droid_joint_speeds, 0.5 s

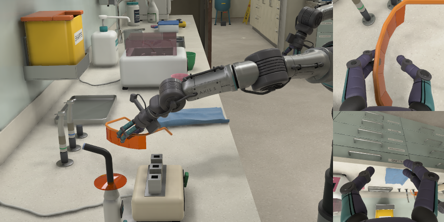R joints 117 42 83 131 -81 -62 -61, 271 -40 142, 23 38 -90, -88 47 -2, 40, tips 0 -26 96, 8 26 96, -8 25 97. L joints 166 81 -15 52 -44 -29 43, 306 642 71, 64 34 -69, 24 -94 -25, 20, tips 0 17 96, 8 -15 97, -8 -13 97. Torso joints 336. Camera -462 1223 474, 69 -65 -33, -69 -72 -2

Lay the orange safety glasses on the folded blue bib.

[0.00, 0.00, 0.00, 0.00, 0.00, 0.00, 0.00, 0.52, 0.000, 0.000, 0.000, 0.000, 0.000, 0.000, 0.000, 0.000, 0.000, -0.34, -0.28, 0.20, 0.54, 0.43, 0.19, -0.35, 0.94, 0.000, 0.000, 0.000, 0.000, 0.000, 0.000, 0.000, 0.000, 0.000, 0.001]
